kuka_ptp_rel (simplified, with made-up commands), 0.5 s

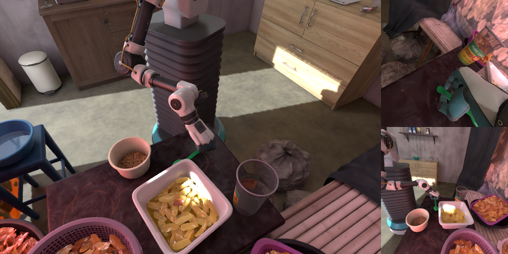R joints -9 33 105 23 -54 16, 410 -391 25, 0 0 -100, 100 -8 0, 4, tips 18 33 107, 18 60 108, 7 44 70, -10 41 62, -22 40 56. Torso joints 322. Camera 696 -821 701, -43 52 -73, 78 63 -1

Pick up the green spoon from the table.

PTP_REL {A1 -0.41, A2 1.65, A3 1.87, A4 0.65, A5 -1.14, A6 1.51}
GRIP(0.6)
